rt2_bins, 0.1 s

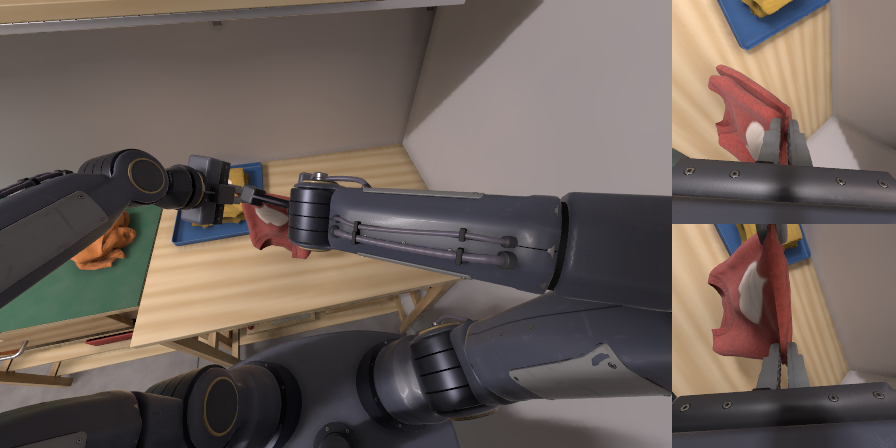R 376 5 1055, 68 10 -72, 72 -29 64, 7. L 423 130 1057, 53 -38 -76, 71 -29 64, 8. Base. Head -9 54. Camera 43 -10 1451, 57 -9 -81, -15 -99 0

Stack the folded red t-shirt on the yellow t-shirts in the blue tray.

0 132 136 128 126 127 138 240 127 137 128 128 125 138 244 128 128 128 128 128
